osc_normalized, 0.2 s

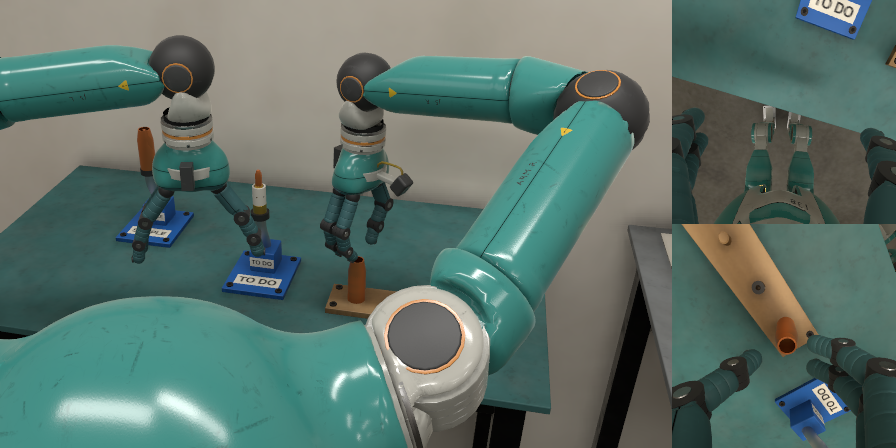R 491 -207 946, -1 1 -100, -70 71 1, 37, tips 0 -28 146, 12 27 146, -12 27 147. L 409 6 993, 0 0 -100, 0 -100 0, 126, tips 0 75 145, 12 -74 147, -12 -74 147. Base. Camera -417 -122 1502, 86 -5 -50, -5 -100 1

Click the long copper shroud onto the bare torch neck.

[0.000, -0.001, -0.045, 0.000, 0.000, 0.000, 0.56, 0.000, 0.037, 0.000, 0.000, -0.026, 0.000, 0.000, -0.028, -0.001, 0.000, 0.000, 0.000, 0.000, 0.000, 0.000, -1.00, 0.000, 0.000, 0.000, 0.000, 0.000, 0.000, 0.000, 0.000, 0.000, 0.000, 0.000, 0.000]
